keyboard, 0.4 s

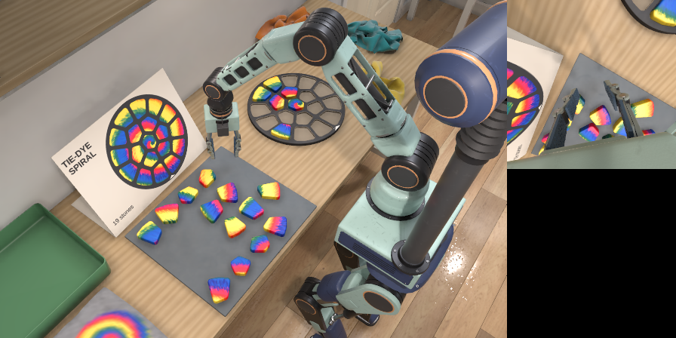R -87 1144 924, 0 100 1, 99 0 11, 59. Base. Camera 1224, 0 80 60, 100 0 0

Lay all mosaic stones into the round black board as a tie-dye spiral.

> a40 f11 s44 e12
